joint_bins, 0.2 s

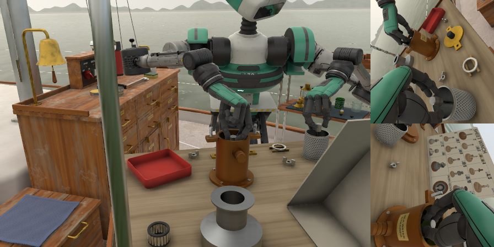R joints 97 48 -82 93 92 -55 -30, 601 -117 1000, 30 -6 -95, 36 93 5, 9, tips 15 36 124, 24 57 125, 6 62 126, -10 40 63, -21 39 57. L joints 48 52 -27 123 73 -77 -23, 478 150 987, 28 6 -96, -38 93 -5, 30, tips 15 -23 124, 23 -66 126, 6 -68 125, -10 -41 66, -22 -40 59. Torso joints 226. Base. Camera 1340 -216 1309, -94 -3 -35, -3 100 -1

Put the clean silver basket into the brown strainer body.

128 128 128 128 128 128 128 0 128 128 128 128 127 127 128 128 128 128 128 127 128 129 127 128 128 128 128 128 128 128 54 128 126 128 128 132 128 128 131 128 128 128 128 128 128 128 128 128 128 128
